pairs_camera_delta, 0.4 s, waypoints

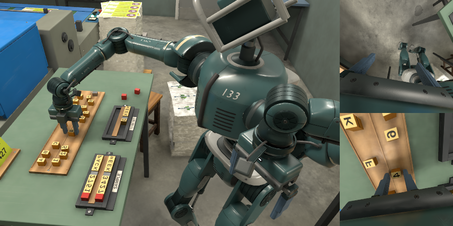R -399 72 1051, -3 78 63, 99 9 -6, 36. L 173 156 535, -4 78 62, -50 -55 67, 110. Base. Camera 1639, 4 -79 -62

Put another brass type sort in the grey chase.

R: position x=+0 y=+0 z=+0 rotation rx=-0.1 ry=+0.0 rz=+0.0 grip=-21 | L: position x=+0 y=+0 z=+0 | base forward=+0 left=+0 turn_left=+0.0
